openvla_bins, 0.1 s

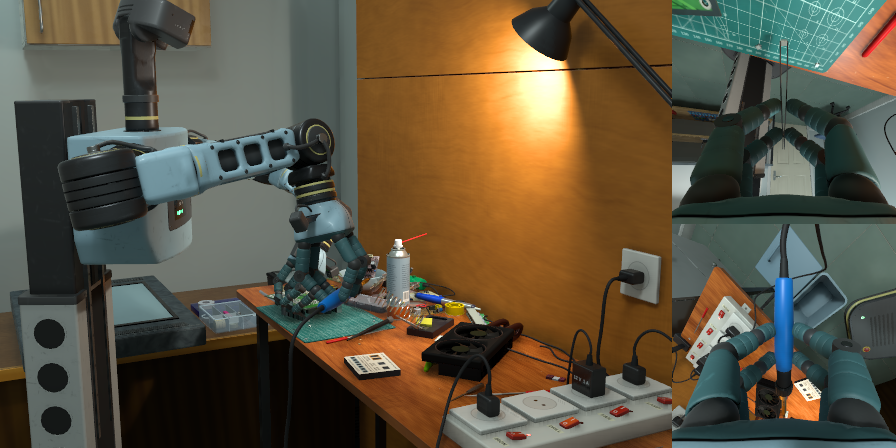R 3 100 1112, 22 98 0, -91 21 37, 13, tips 18 -14 131, 19 15 130, -19 15 130, -19 -15 130. L -102 168 1614, -42 88 -24, 67 12 -73, 3, tips 19 9 130, 19 -10 131, -19 -8 131, -19 8 130. Base. Camera 517, -1 -98 -17

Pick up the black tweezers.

128 128 128 128 128 128 0 128 128 128 128 128 128 128 128 128 128 128 128 136 128 120 128 135 129 1 128 128 128 128 128 128 128 128 128 128 128 128 128 128 128
